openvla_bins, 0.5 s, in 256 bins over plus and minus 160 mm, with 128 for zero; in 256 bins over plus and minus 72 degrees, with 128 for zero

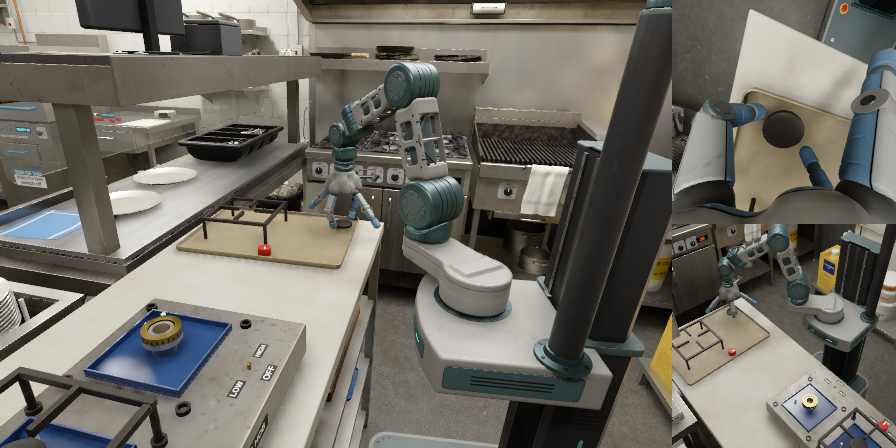R 20 -15 1241, -2 92 39, -61 30 -74, 71, tips 0 -45 157, 124 0 138, 0 45 158, -124 0 138. Base. Camera 1400, 2 -92 -39

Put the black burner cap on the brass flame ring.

128 134 131 128 128 128 93 128 137 129 128 128 128 128 118 128 128 128 128 128 128 128
